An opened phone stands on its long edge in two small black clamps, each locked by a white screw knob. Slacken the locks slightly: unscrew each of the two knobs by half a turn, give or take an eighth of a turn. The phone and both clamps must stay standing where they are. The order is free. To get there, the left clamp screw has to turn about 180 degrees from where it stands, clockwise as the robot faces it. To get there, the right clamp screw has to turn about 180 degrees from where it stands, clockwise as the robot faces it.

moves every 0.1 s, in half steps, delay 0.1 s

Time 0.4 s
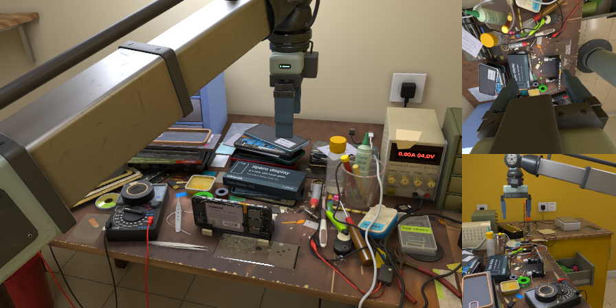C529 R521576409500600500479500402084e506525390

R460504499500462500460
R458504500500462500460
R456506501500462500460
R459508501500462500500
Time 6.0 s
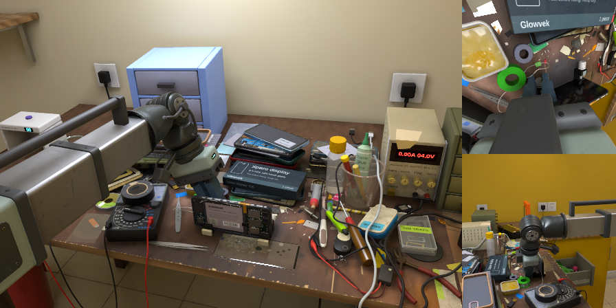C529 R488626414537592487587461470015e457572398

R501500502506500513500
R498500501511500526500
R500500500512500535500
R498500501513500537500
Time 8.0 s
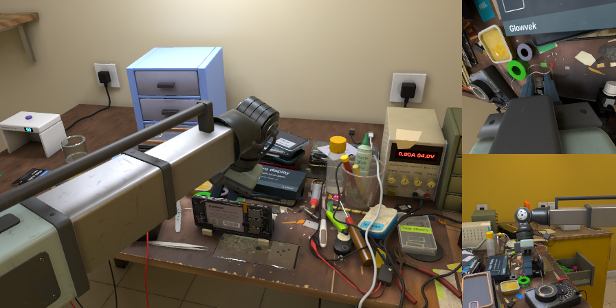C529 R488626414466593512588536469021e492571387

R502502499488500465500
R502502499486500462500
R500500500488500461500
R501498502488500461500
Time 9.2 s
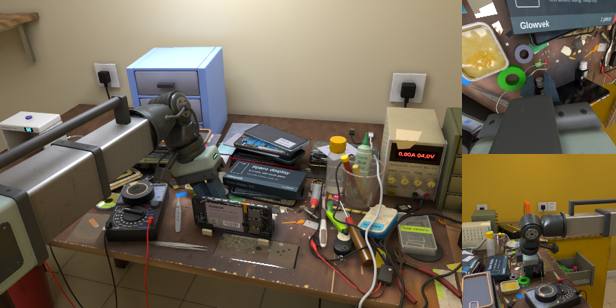C529 R488626414536592488587462470021e457572398

hold
R500500500499500503491
hold
R500500500500500500500
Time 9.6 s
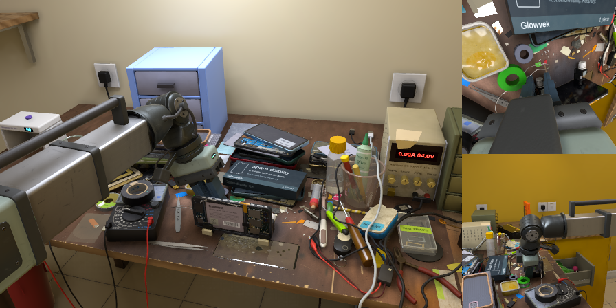C529 R488626414536592487587462470019e458572399

hold
R500500500501500502500
R500502500506500513500
R500502500508500525500
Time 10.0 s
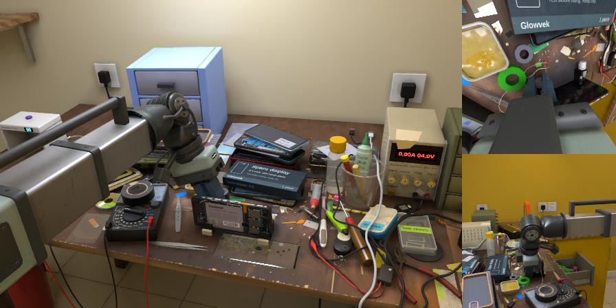C529 R488626414533594489588465469016e459571398

R500502500511500533500
R500502500513500537500
R500502500514500538500
R498502501515500540500
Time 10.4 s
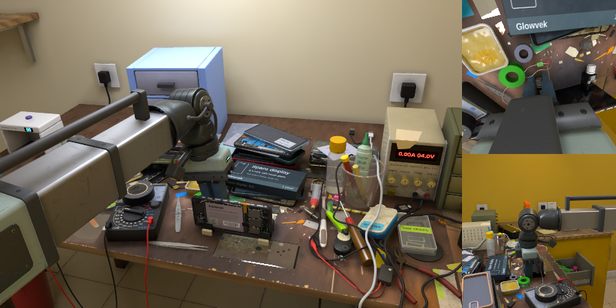C529 R488626414509600497594491467015e471568394

R498502501515500540500
R498500501515500540500
R500500500515500540500
R500502500514500538500
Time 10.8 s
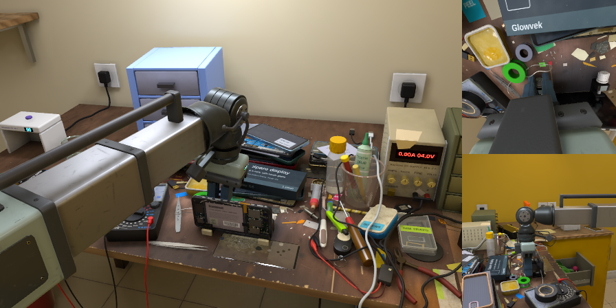C529 R488626414481598507592521468015e485569389

R500502500510498532500
R500500500507498524510
R500500500504500511506
hold
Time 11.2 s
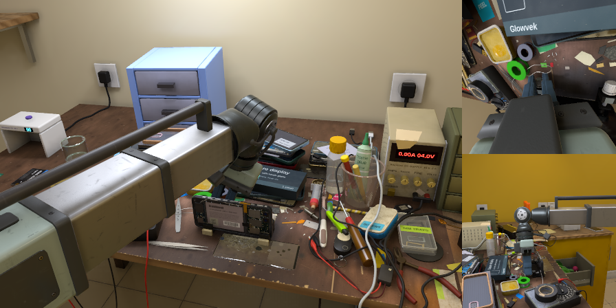C529 R488626414464592513587538470015e494572387

R497502499500500500500
hold
hold
R500500500499500498500
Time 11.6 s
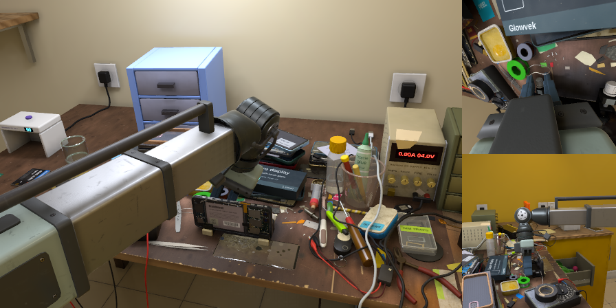C529 R488626414464592513587538470021e494572387

R500500500496500489500
R501500502493500476500
R500500500488500465500
R502500499486500462500
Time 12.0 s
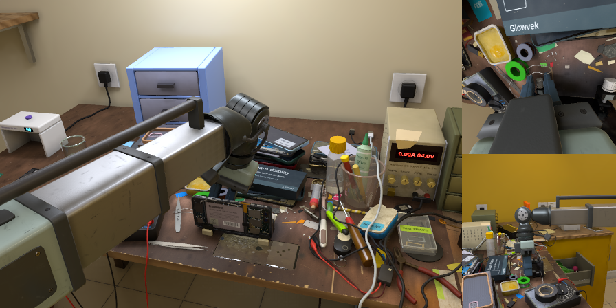C529 R488626414478597508592524468021e487570389

R502498499486500462500
R503498501488500461500
R502500499487500459500
R500500500485500460500
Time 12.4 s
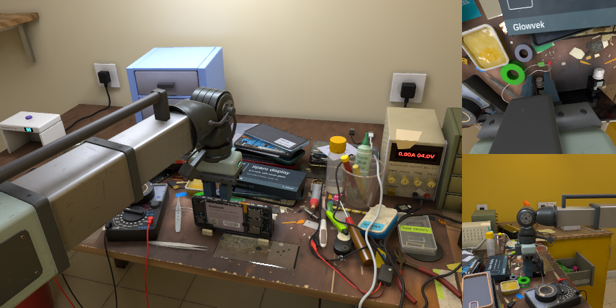C529 R488626414505600498594495467021e473568393

R500500500485500460500
R501500502486500462500
R502500499490500468500
R500500500493500476500
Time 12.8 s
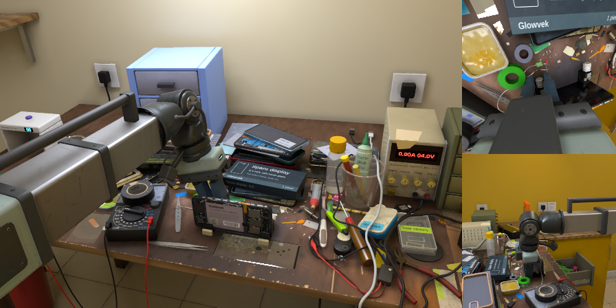C529 R488626414531594489589467469021e460571397

hold
R500500500497500495500
hold
R500500500500500500491
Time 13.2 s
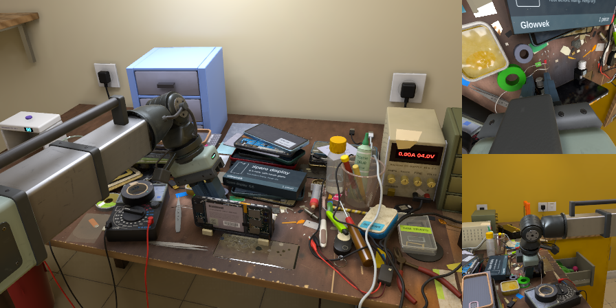C529 R488626414537592487587461470021e457572398

hold
hold
hold
hold
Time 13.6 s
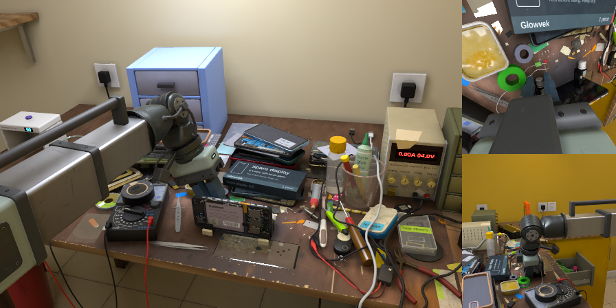C529 R488626414537592487587461470016e457572398

hold
hold
hold
hold
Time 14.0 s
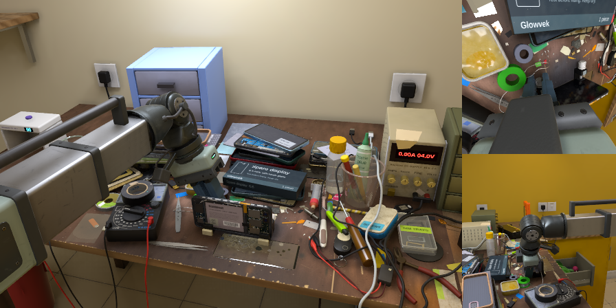C529 R488626414536592487587461470016e457572398

R500500500504500511500
R500502500508500525500
R500502500513500537500
R498502501514500538500
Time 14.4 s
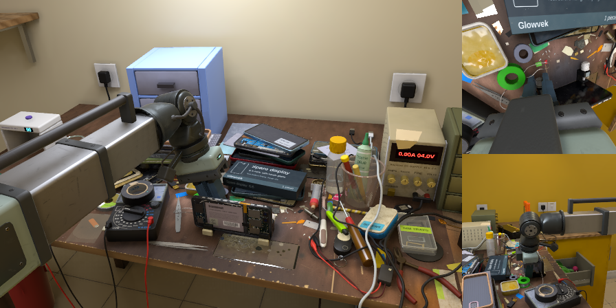C529 R488626414522597492592476468016e464569396

R498502501515500540500
R498502501514500538500
R500502500515500540500
R500500500514500538500
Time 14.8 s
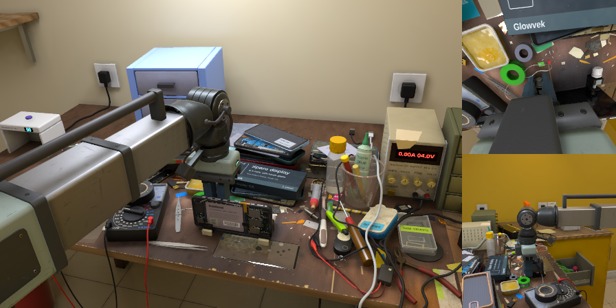C529 R488626414495600502594506467016e478568391

R500500500513500541500
R498502501514498538500
R498500501511498531500
R500500500509500523510
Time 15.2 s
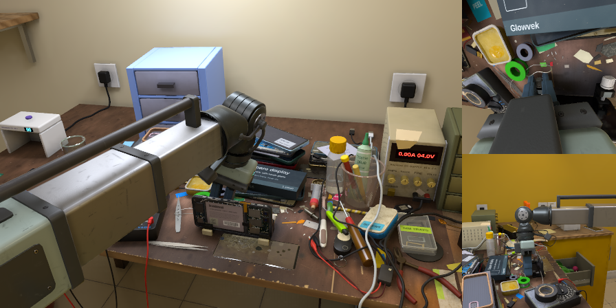C529 R488626414469594511589533469016e491571388

R500502500503500512505
R500502500500500504500
hold
R500500500501500497500
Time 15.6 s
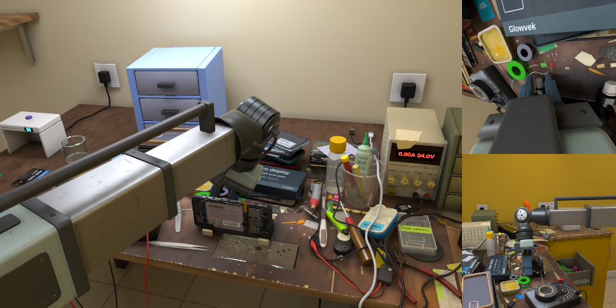C529 R488626414463592513587539470024e494572387

R500500500496500486500
R500500500492500475500
R500500500488500468500
R502500499487500463500
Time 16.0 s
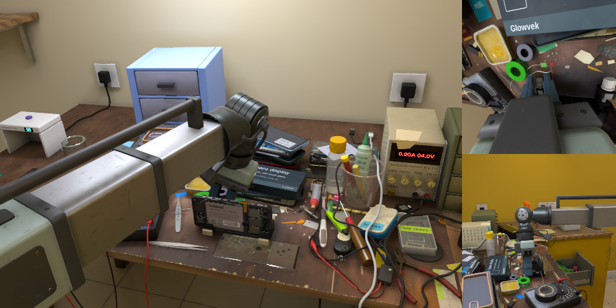C529 R488626414478597508592524468021e487570389

R502500499486500462500
R502500499485500460500
R503500501487500459500
R500498500487500459500
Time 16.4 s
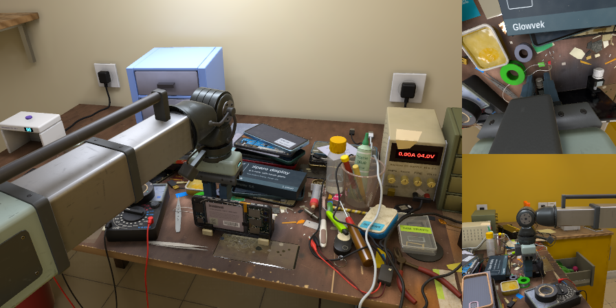C529 R488626414505600498594494467021e473568393

R500498500485500460500
R500500500486500462500
R502500499490500468500
R500500500493500476500
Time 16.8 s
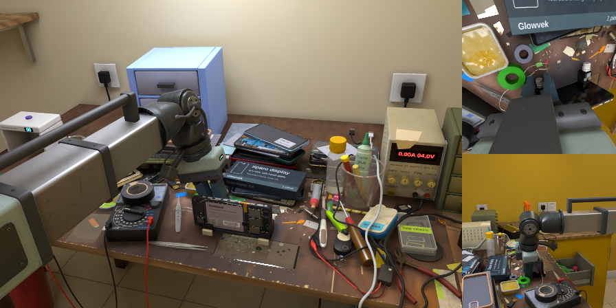C529 R488626414531594489589467469021e460571397

R500500500494500487500
hold
hold
R500500500500500500492
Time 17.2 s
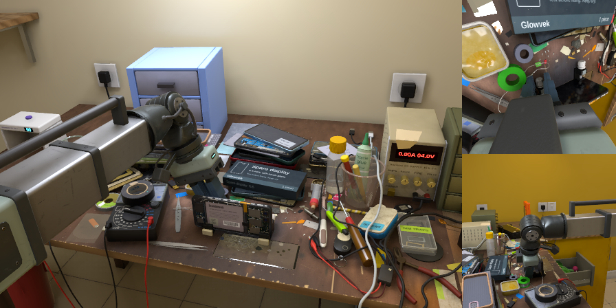C529 R488626414537592487587461470021e457572398

hold
hold
hold
hold
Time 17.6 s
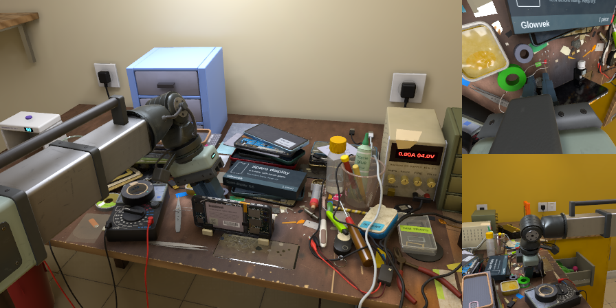C529 R488626414537592487587461470016e457572398

hold
R500502500502500503496
R500502500506500513500
R500502500508500525500
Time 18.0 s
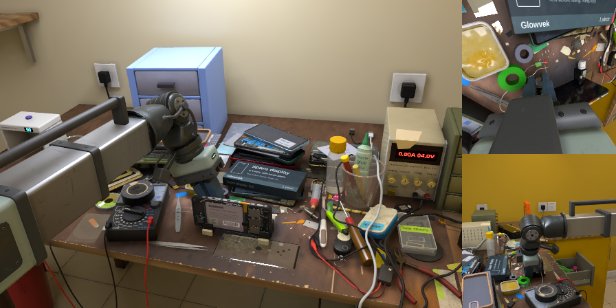C529 R488626414534593489588465469016e459571398

R500502500512500535500
R500502500513500537500
R500502500514500538500
R500502500515500540500
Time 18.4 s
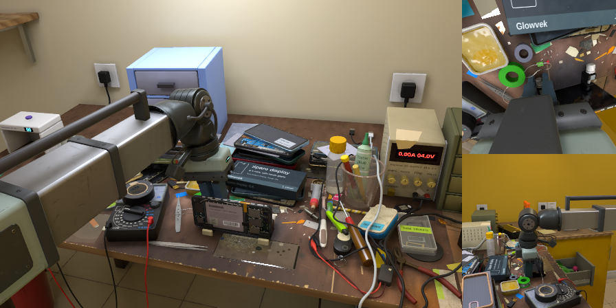C529 R488626414509600497594490467016e471568394

R498502501515500540500
R498502501515500540500
R498502501514500538500
R500502500514500538500
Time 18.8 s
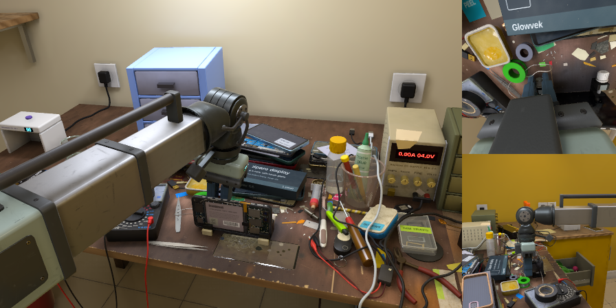C529 R488626414480598507592521468016e485569389

R500502500510498532500
R500502500507500524510
R500502500504500511505
hold
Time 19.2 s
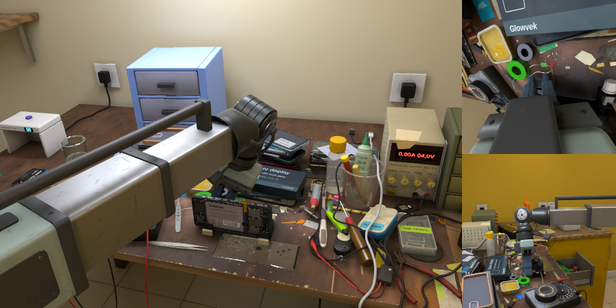C529 R488626414464592513587538469018e494572387

hold
R498500501500500500500
hold
hold
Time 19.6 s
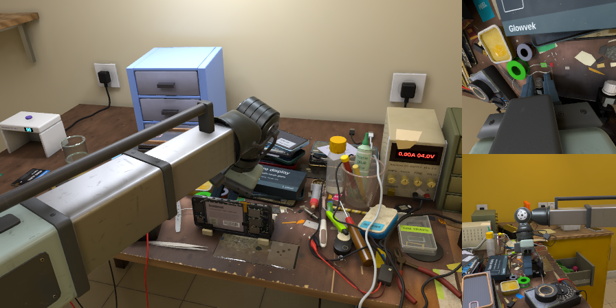C529 R488626414464592513587538470021e494572387

hold
hold
hold
R506488499499500494500
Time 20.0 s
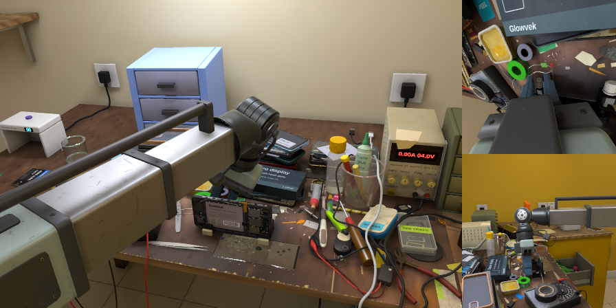C529 R488626414464592513587538470021e494572387

R513474494496500486500
R521466492491500477500
R527466491489500469500
R533468489488500465500
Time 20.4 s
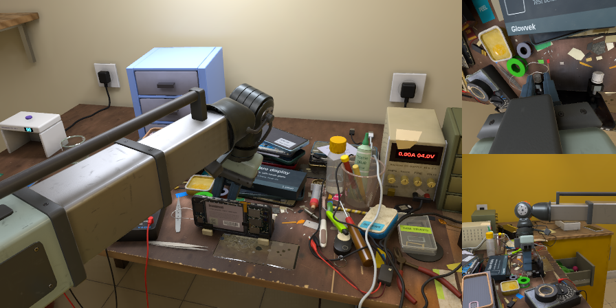C529 R491620413477597508592524468021e490564388

R537472487488500465500
R538478486488500465500
R542484484488500465500
R544490483488500465500
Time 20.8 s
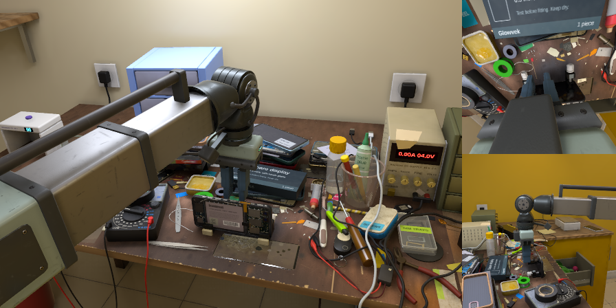C529 R499615410502600500594498467021e484559389

R546494487487500466500
R543500486486500464500
R543508486488500465500
R534514487491500470500
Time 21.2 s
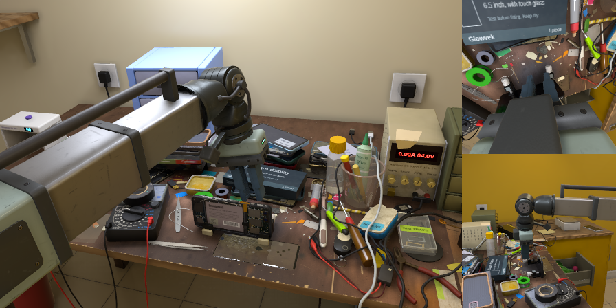C529 R508615407526596491591472468021e480561391

R524516493493500476500
R511510496494500487500
R504504500
hold
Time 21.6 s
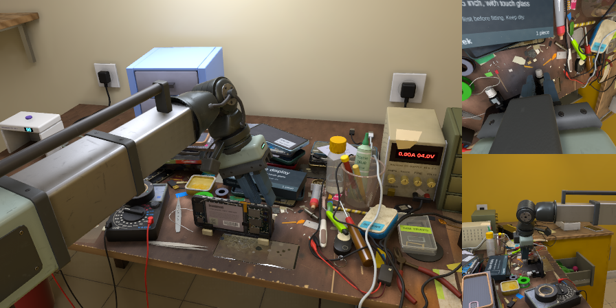C529 R512617406536592487587461470021e478564392

hold
R503510501500498500500
R507520500
R509528499500498500500
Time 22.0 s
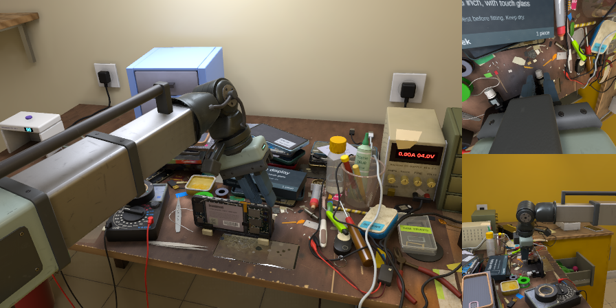C529 R512619406537592488587461470021e478566392

R511528498500498500500
R511526498
R508522498
R506516499
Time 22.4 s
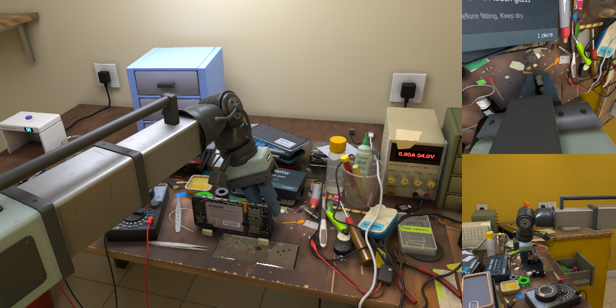C529 R514625406537592488588461471021e480571391

R504512500
hold
R502502499
R501500497500500500492
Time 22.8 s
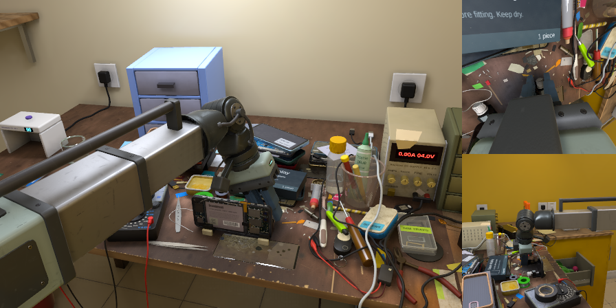C529 R515626406537592488588461471021e481572391

hold
R500500500
hold
hold
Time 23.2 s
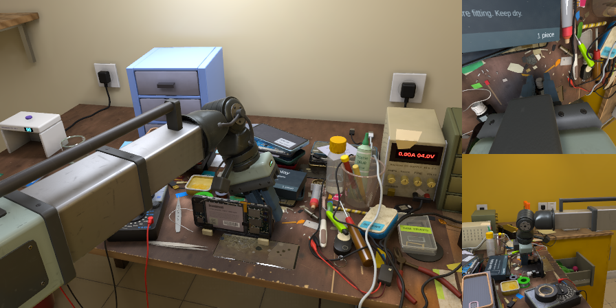C529 R515626405537592488588461471016e481572391

hold
hold
R500500500500500500497
hold
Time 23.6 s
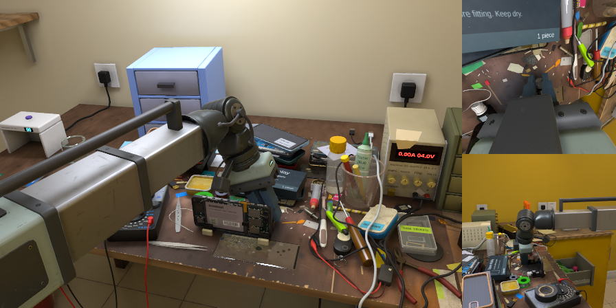C529 R515626405537592488588461471015e481572391

hold
R498500501504500511500
R498500501508500525500
R500500500512500535500
